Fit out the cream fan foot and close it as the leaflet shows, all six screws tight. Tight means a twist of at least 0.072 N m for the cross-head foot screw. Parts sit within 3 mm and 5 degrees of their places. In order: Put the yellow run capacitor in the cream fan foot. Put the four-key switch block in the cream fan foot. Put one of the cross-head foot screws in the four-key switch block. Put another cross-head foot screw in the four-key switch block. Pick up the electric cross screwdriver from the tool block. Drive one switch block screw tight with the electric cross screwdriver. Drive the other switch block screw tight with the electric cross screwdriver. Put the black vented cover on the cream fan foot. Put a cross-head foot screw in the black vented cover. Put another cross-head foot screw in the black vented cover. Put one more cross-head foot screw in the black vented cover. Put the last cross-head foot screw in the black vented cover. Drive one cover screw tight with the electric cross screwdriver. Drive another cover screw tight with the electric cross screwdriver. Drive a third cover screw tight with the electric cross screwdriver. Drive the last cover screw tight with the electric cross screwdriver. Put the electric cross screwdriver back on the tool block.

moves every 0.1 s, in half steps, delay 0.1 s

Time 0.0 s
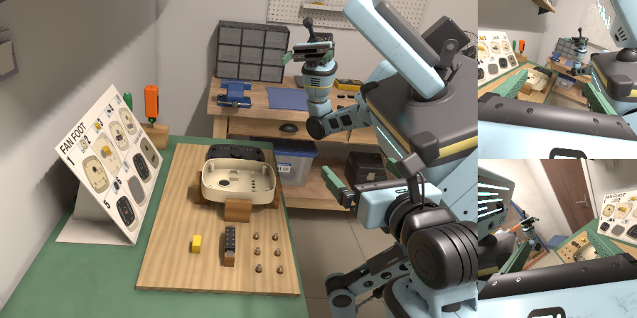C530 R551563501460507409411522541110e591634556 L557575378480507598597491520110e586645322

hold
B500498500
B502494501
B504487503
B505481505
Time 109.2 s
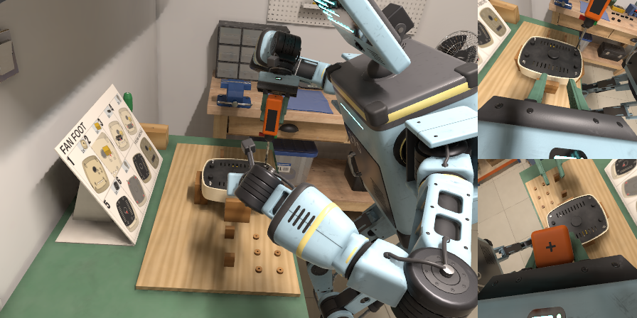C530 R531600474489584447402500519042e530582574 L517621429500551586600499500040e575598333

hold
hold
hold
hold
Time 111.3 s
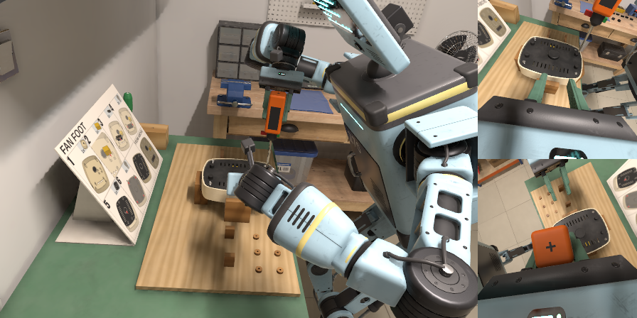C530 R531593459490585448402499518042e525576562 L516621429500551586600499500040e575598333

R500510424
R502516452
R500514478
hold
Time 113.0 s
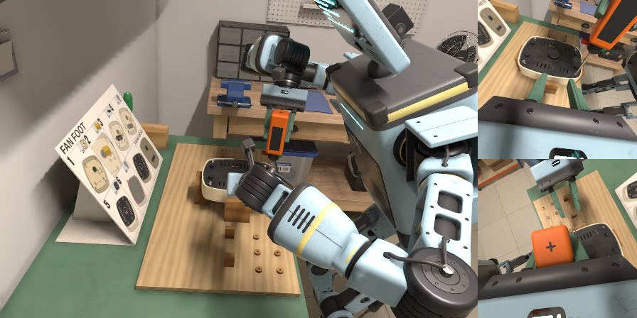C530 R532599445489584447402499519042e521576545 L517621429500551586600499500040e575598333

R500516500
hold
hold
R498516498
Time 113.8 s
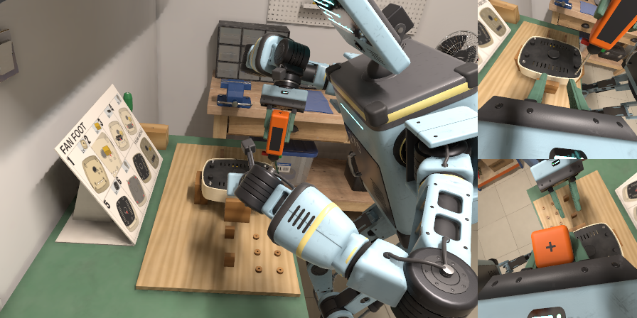C530 R532599445489584447402499519042e521577546 L517621429500551586600499500040e575598333

Re500502500
hold
R498516500
hold
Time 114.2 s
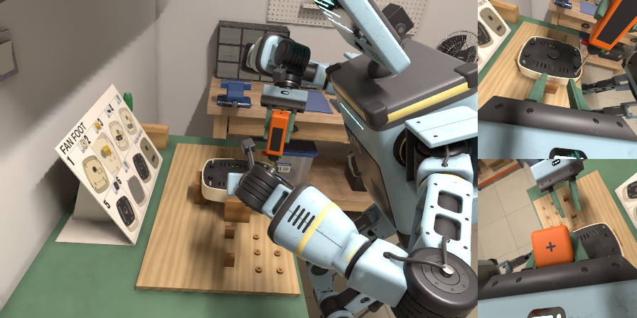C530 R532599445489584447402499519042e521576546 L517621429500551586600499500040e575598333

hold
R500516498
hold
hold
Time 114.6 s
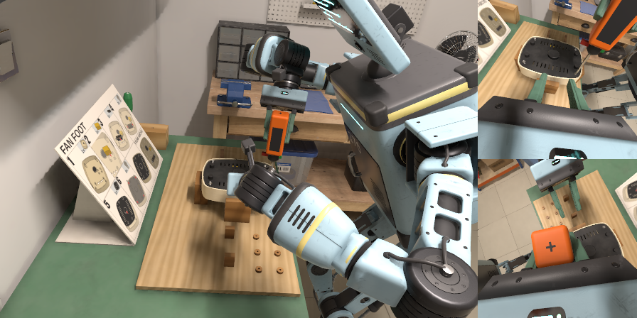C530 R532600445489584447402499519042e521576546 L517621429500551586600499500040e575598333

hold
hold
hold
R498516500502502498500
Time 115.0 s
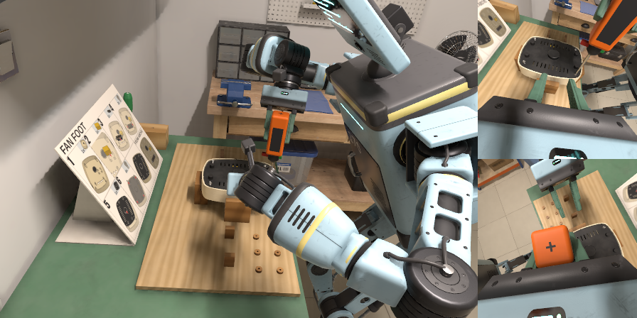C530 R532600445489584447402499518042e521576546 L517621429500551586600499500040e575598333

R498516500
hold
hold
hold
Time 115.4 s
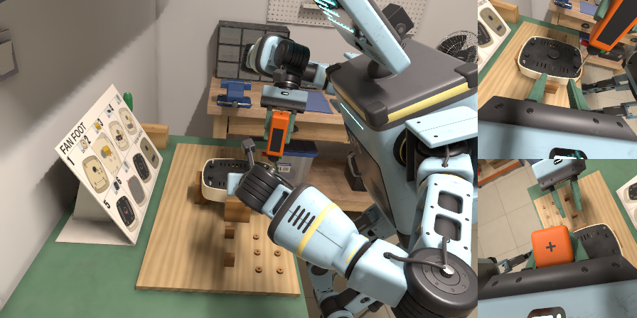C530 R532600444490584447401498517042e521576546 L517621429500551586600499500040e575598333

hold
R498518500
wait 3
R498514500500502498500
R498512500500498498500
R498508500502496498500
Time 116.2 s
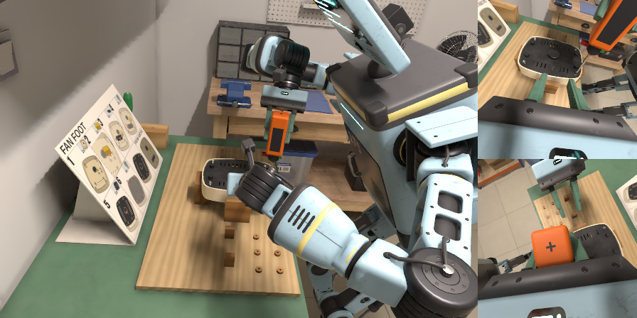C530 R532600445490584446401499517042e521577546 L517621429500551586600499500040e575598333

R500504500502496498500
R500500500502496498500
R500492500
R494472502500504500500
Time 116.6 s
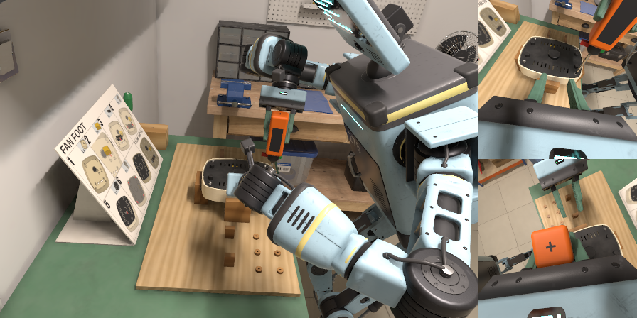C530 R532600444492584447401499514042e521577546 L516621429500551586600499500040e575598333

R482456503498508502500
R448466500498506502500
R414488502
R396498502500502500500
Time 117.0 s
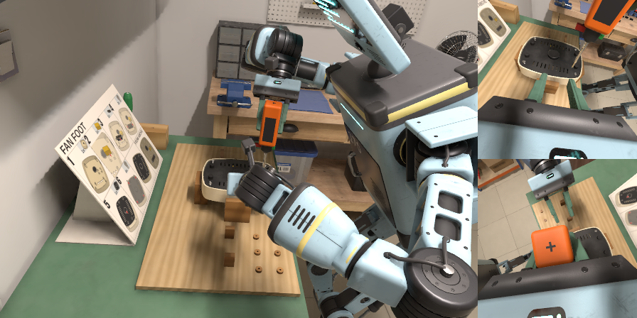C530 R521593444489584447402499518042e521575546 L517621429500551586600499500040e576598333

R396500502500502500500
R398500503
R402502501500502500500
R424510500
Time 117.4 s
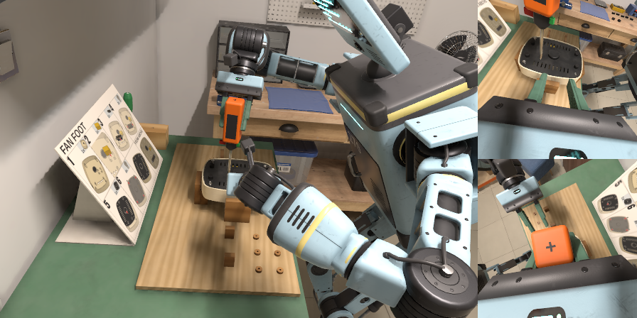C530 R501593445490584447402499519042e520577545 L516621429500551586600499500040e575598333

R450518500
R476514500500500500500
hold
hold
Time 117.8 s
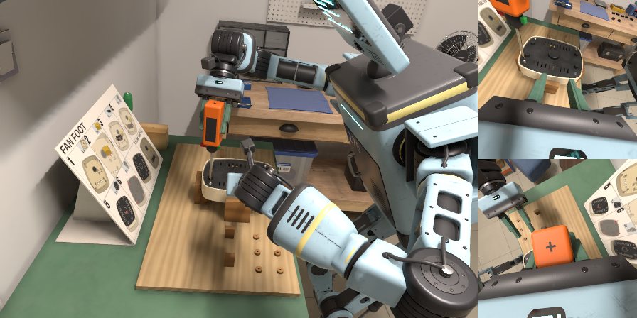C530 R492596445490584447402500519042e520579542 L516621429500551586600499500040e575598333

R502500500
hold
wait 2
R500500498
R500504496
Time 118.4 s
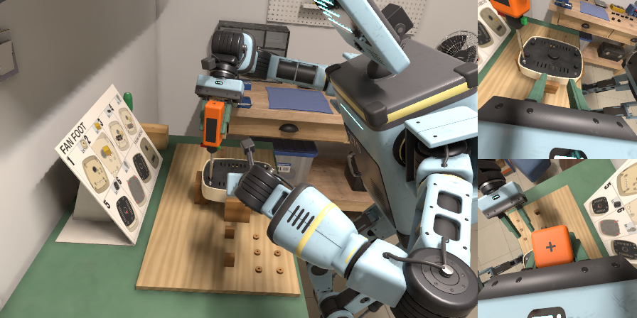C530 R492596445490584447402500519042e520579542 L516621429500551586600499500040e575598333

hold
R500504500
R500504500
R500508500
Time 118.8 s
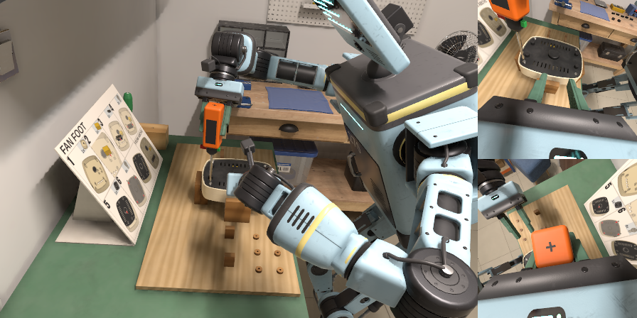C530 R492598444490584447402500519042e520580542 L516621429500551586600499500040e575598333

R500508500
R500510500
R500512500
R500514500
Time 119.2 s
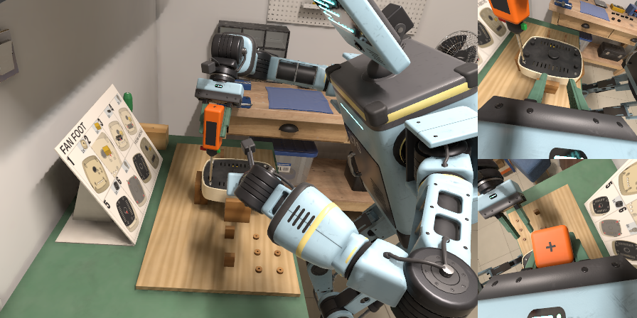C530 R492598444490584447402500519042e520580542 L517621429500551586600499500040e575598333

R498516500
hold
hold
hold
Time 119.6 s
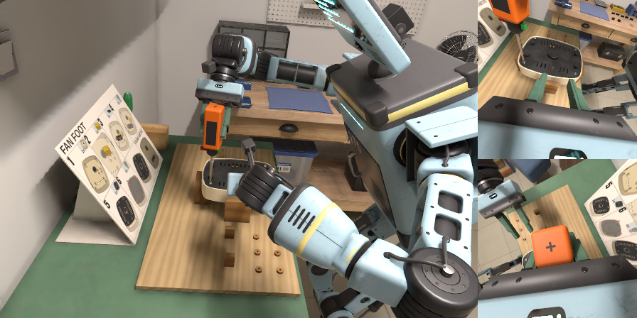C530 R492598444489584447402500519042e520580542 L517621429500551586600499500040e575598333

hold
R500516498
hold
hold
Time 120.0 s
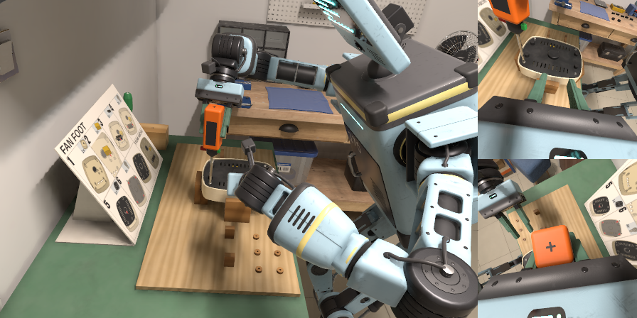C530 R492599444489584447402500519042e520580542 L517621429500551586600499500040e575598333

R498516500
hold
hold
R498516498
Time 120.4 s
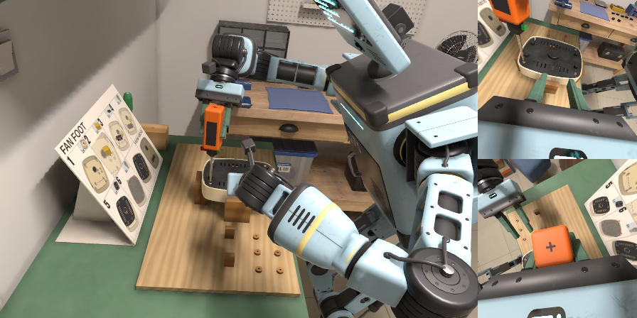C530 R492599444489584446402500519042e520581542 L517621429500551586600499500040e575598333

hold
hold
R500516498502500500500
hold
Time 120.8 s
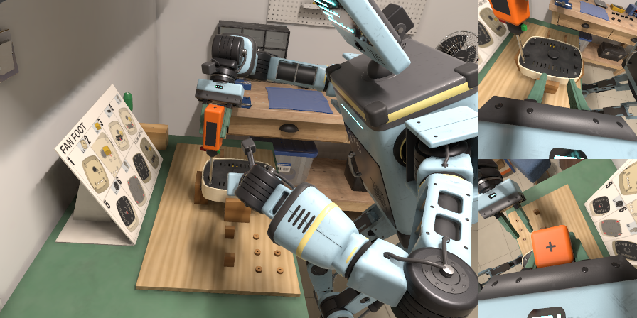C530 R492599444489584447402500519042e520581542 L517621429500551586600499500040e575598333

R498516500
R498516500
hold
hold
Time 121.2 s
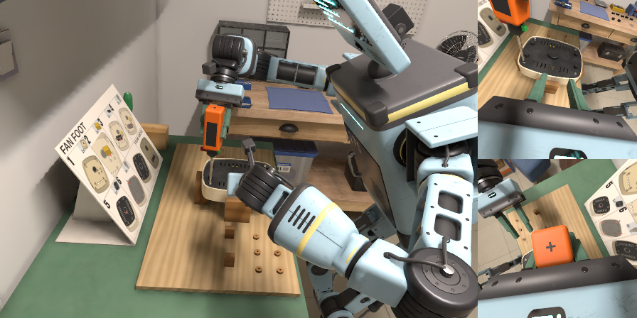C530 R492599444489584447402499519042e520581542 L517621429500551586600499500040e575598333

hold
R498516498
hold
hold
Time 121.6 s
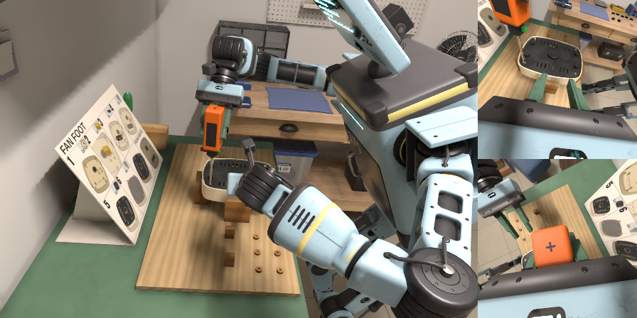C530 R492599444489584446402500519041e520581542 L517621429500551586600499500040e575598333

R498516500
hold
hold
hold
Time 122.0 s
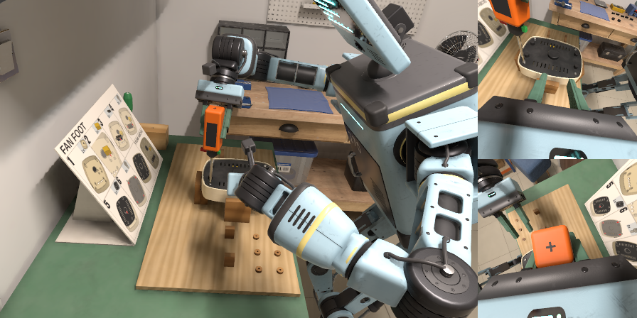C530 R492599444490584446402499518042e520581542 L517621429500551586600499500040e575598333

hold
R498512500502502498500
R498510500502500498500
R498506500502498498500
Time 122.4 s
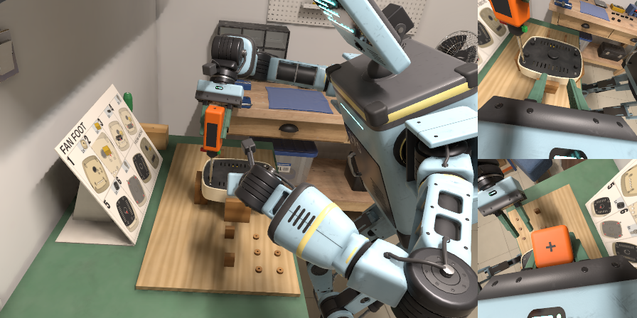C530 R492599444490584447401499516042e520581542 L517621429500551586600499500040e575598333

R498502500502496498500
R500498500
R500490502
R501470510500504502500e503478510
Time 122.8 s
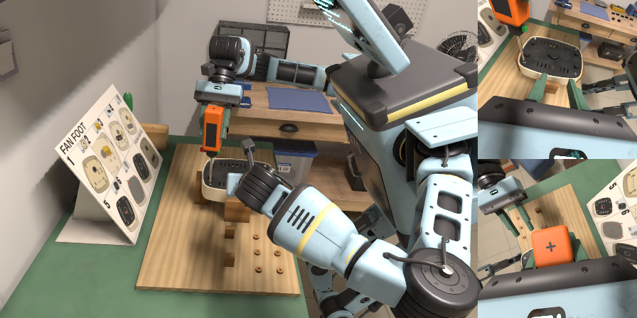C530 R492599444492584447401500514042e520581541 L516621429500551586600499500040e575598333

R502454524498508502500e505470520
R502468556
R502488588500504500500
R498498604
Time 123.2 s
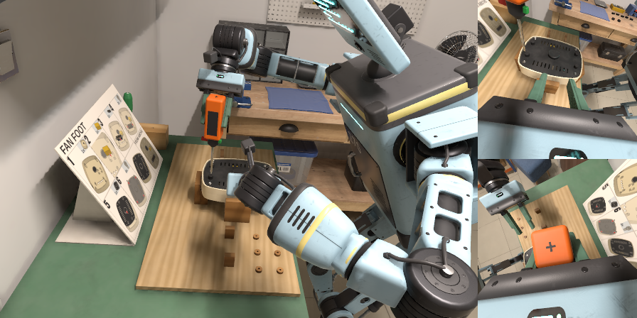C530 R492593450489584447402499518042e521577547 L517621429500551586600499500040e575598333

R501502602
R500510576
R500518548500500498500
R500516522
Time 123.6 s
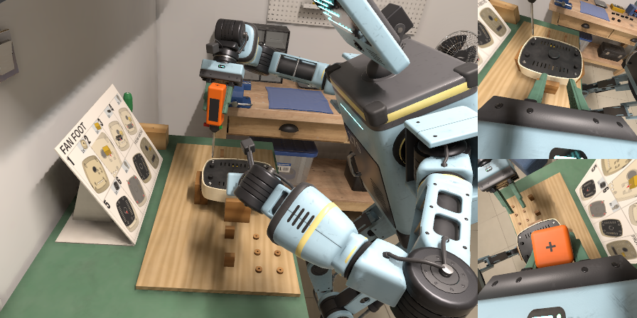C530 R492594470488584447402499519042e525581564 L517621429500551586600499500040e575598333

R499506508
hold
hold
R500500500
hold
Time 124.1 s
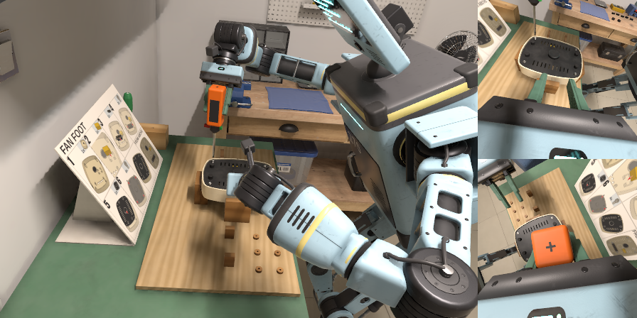C530 R492596473489584447402500519042e526582566 L516621429500551586600499500040e575598333

hold
hold
R502502500
R502506502
R500506502
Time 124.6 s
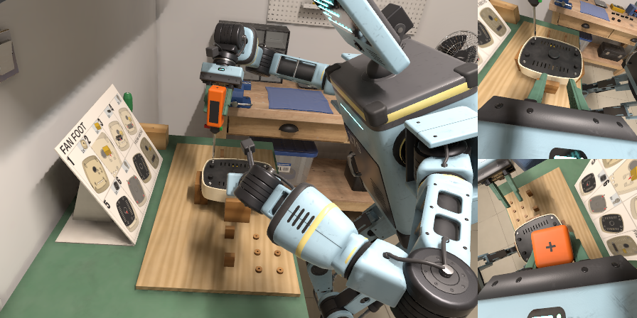C530 R492597473489584447402500519042e526582567 L516621429500551586600499500040e575598333

R500504502
R500504500
R500506500
R502508500
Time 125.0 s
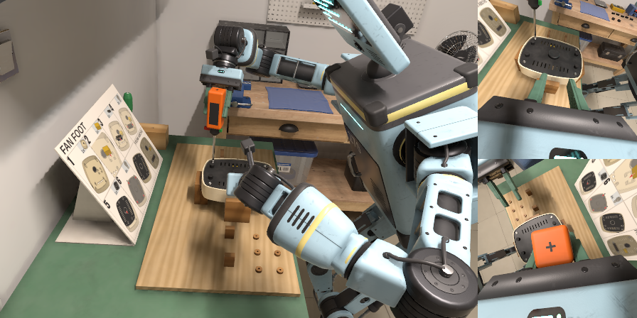C530 R492598473489584447402500519042e527583567 L516621429500551586600499500040e575598333

R502510500
R500514500
R500516500
hold
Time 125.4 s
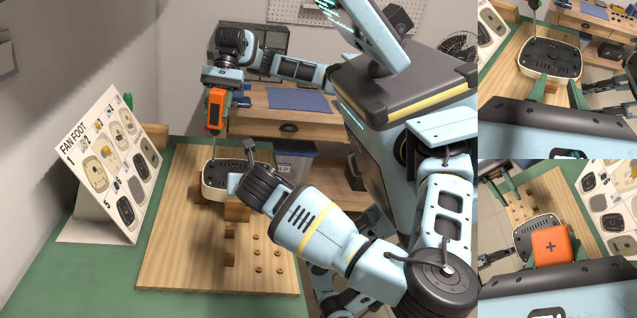C530 R492598473489584447402499519042e527584567 L517621429500551586600499500040e575598333

R498516498502500498500
hold
hold
R500516500
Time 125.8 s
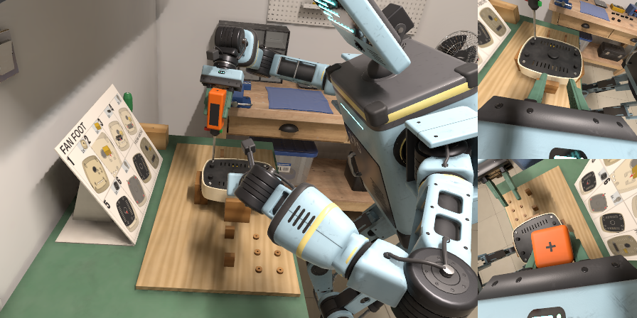C530 R492599473489584447402499519042e527584567 L517621429500551586600499500040e575598333

hold
hold
R498516500
hold
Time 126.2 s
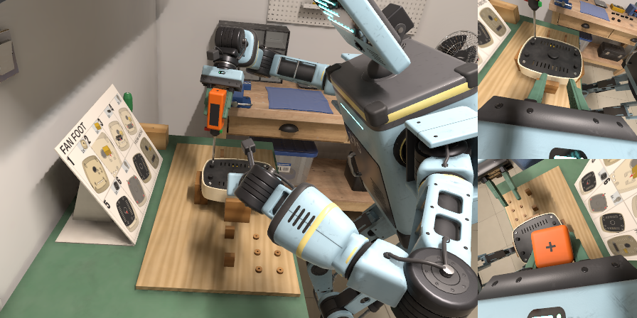C530 R492599473489584447402499519042e527584567 L517621429500551586600499500040e575598333

hold
R500516498
hold
R500518500
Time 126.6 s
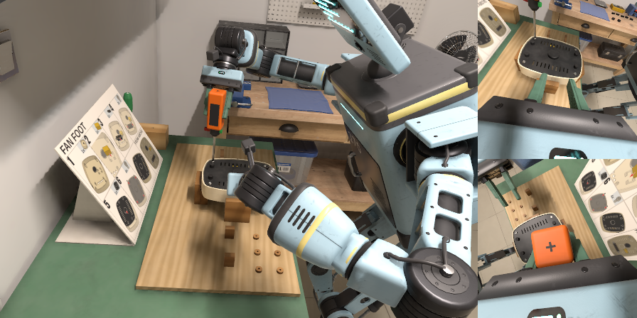C530 R492599473489584447402499519042e527584567 L517621429500551586600499500040e575598333

hold
hold
hold
hold
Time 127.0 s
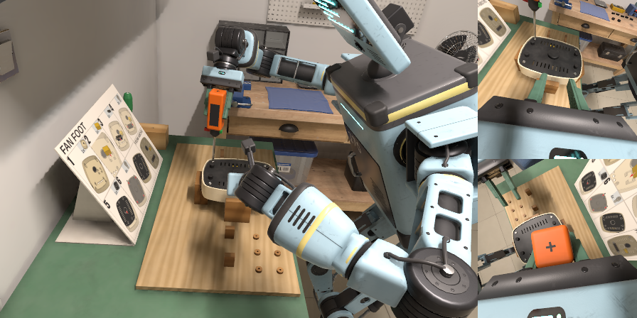C530 R492599473489584447402499519042e527584568 L517621429500551586600499500040e575598333

hold
hold
hold
R498516498
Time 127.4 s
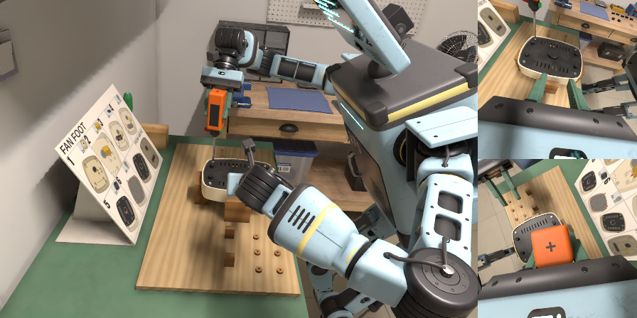C530 R492599473489584447402499519042e527584568 L517621429500551586600499500040e575598333

hold
R500516500
hold
hold
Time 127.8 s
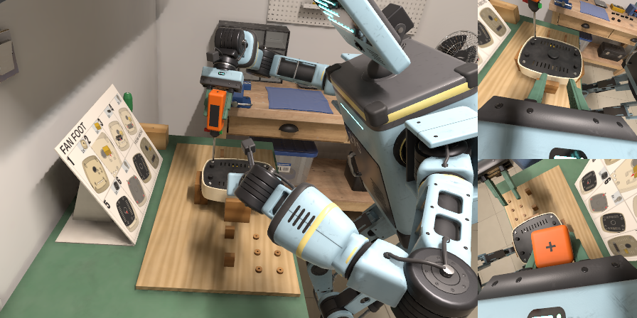C530 R492599473489584447402499519042e527584567 L517621429500551586600499500040e575598333

hold
hold
hold
hold
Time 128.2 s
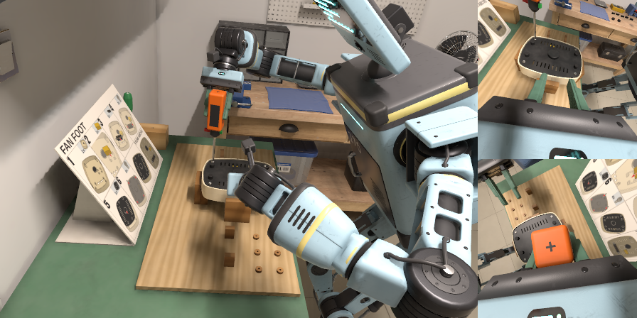C530 R492599473489584447402499518042e527584568 L517621429500551586600499500040e575598333

hold
hold
R498514500500502498500
R498510500500498498500
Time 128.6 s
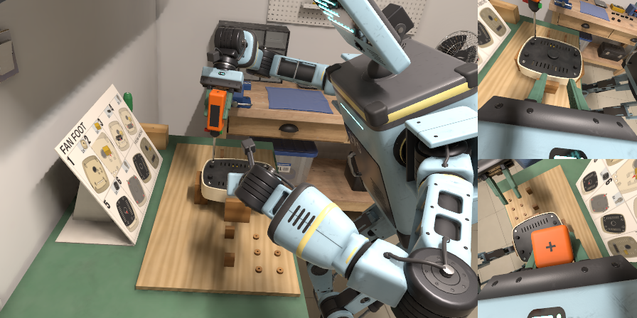C530 R492599473490584447401499517042e527584567 L517621429500551586600499500040e575598333

R498506500500496498500
R500502500502496498500
R500498498
R500490500
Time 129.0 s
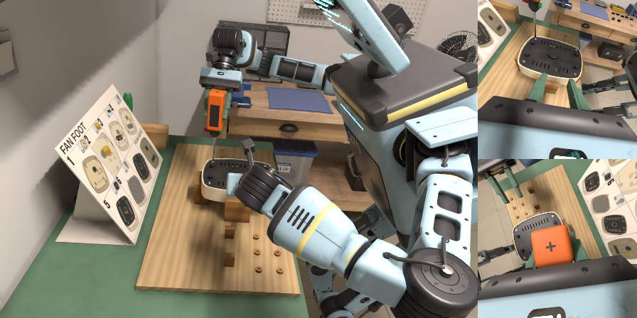C530 R492599473492584447401499515042e527584567 L516621429500551586600499500040e575598333

R500470504500504500500
R495452508498510502500
R478462526500520502500
R459480545500530500500
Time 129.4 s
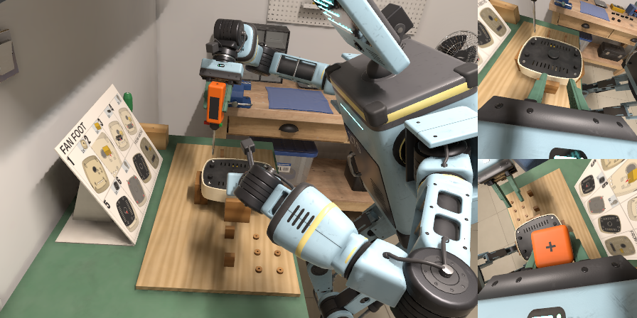C530 R490593476487584448403499522042e527580567 L517621429500551586600499500040e575598333

R446492556500536500500
R444498558502536500500e514486525
R443500562502536498500
R445498562500536498500
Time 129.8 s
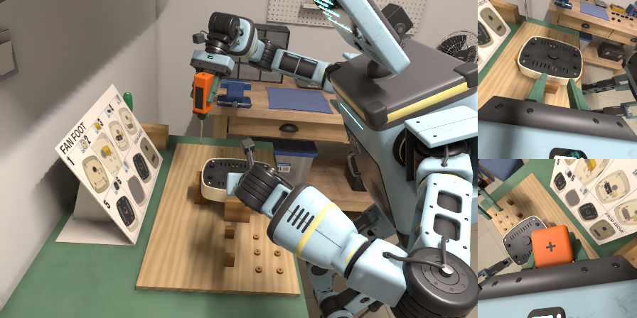C530 R479592486476585453411499545042e529579571 L516621429500551586600499500040e575598333

R447500560502534498500
R445502560502534500500
R445504562500536500500
R445506562500536500500
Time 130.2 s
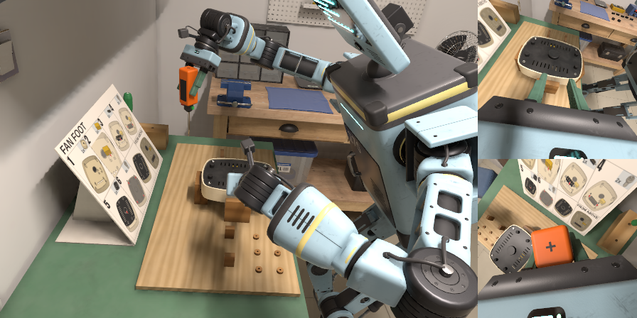C530 R467592500465585461425500566042e531578575 L516621429500551586600499500040e576598333

R443508564500536500500
R445512564500536500500
R445512564500536502500
R445512562500534502500
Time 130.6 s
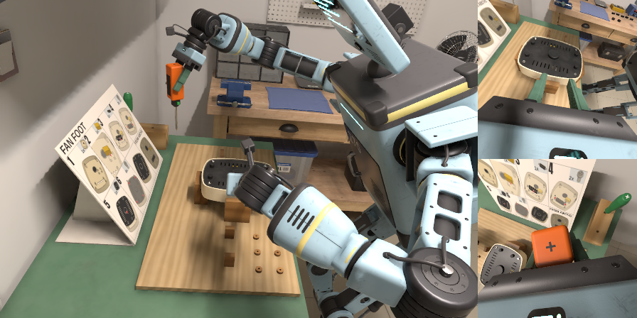C530 R453595515455585473449500586042e532578577 L516621429500551586600499500040e575598333

R445512564500536500500
R447512562500536500500
R447510562500536502500
R445510564500536502500
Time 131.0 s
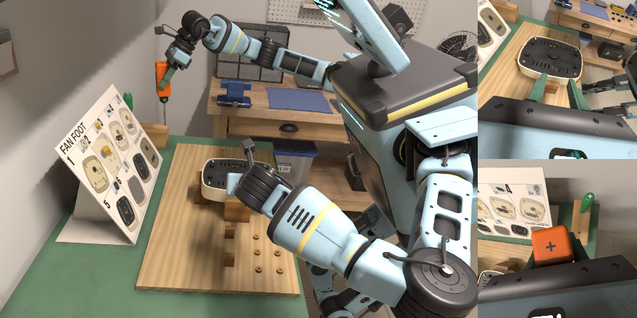C530 R442598527450585484471501596042e531578575 L516621429500551586600499500040e575598333

R447510562500534500500
R454514557502532500500
R467520540502524502500
R483524519500512502500
